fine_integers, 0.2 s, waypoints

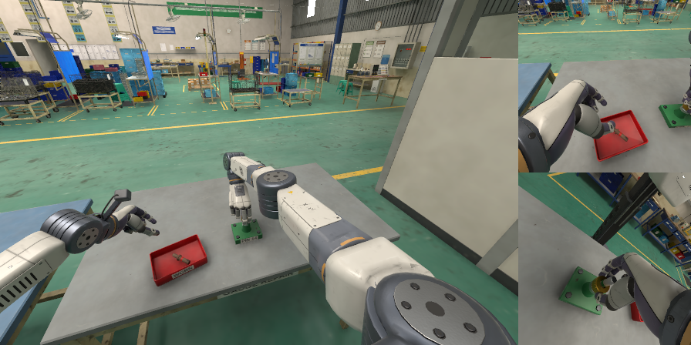R 581 -409 90, 0 0 -100, -88 47 0, 27, tips 14 24 124, 24 68 126, 6 65 125, -10 41 64, -21 40 57. L 656 -117 188, -9 -56 -82, -98 18 -1, 22, tips 15 -21 124, 15 -73 126, 6 -43 74, -10 -40 66, -22 -39 60. Base. Camera 117 -61 644, 63 -58 -52, -67 -74 0
58102,-40909,8993,-16114,26966,-13,2750,1449,2411,12401,2372,6788,12592,585,6535,12487,-982,4064,6364,-2127,3966,5737,65555,-11722,18766,16846,-20168,5379,2181,1508,-2102,12440,1515,-7258,12571,622,-4309,7425,-1004,-3994,6597,-2171,-3923,5962,0,0,0

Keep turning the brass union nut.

58104,-40990,9000,-12710,28729,-15,1250,1749,5240,11394,2207,5073,11982,583,5222,11879,-976,4056,5931,-2045,4017,5387,65611,-11765,18777,16844,-20168,5383,2257,1520,-2108,12441,1503,-7279,12576,618,-4323,7451,-1005,-3997,6612,-2153,-3924,5965,-5,-7,-4
